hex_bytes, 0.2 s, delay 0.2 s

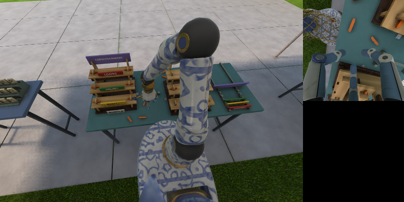R -19 673 407, 1 100 0, 7 0 100, 44, tips 0 -30 146, 26 15 146, -26 15 146. Base. Head -7 60. Camera 847, 0 85 53, 100 1 0

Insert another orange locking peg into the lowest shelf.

8E478A9FE7F87F77A6B19800800800800800800800800800800800800800800
